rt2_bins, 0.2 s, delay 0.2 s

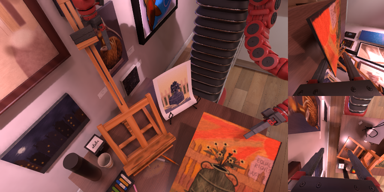R 622 -356 419, 0 0 -100, 0 100 0, 80. L 625 339 174, 73 -52 -45, 53 0 85, 45. Camera 1025 206 853, -44 -41 -80, -53 84 -14

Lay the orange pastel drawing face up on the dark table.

0 128 128 128 128 128 128 0 122 130 105 137 127 142 112
